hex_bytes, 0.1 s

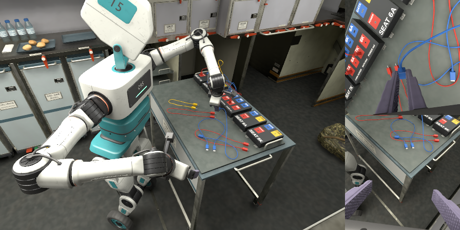R 36 660 487, 30 78 55, 88 0 -48, 128. L 266 740 949, 20 90 38, -32 43 -84, 15. Base. Camera 1728, 1 64 77, 100 -1 0

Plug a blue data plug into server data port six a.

8008008008008008000008967028AB8359426E2FFF800800800
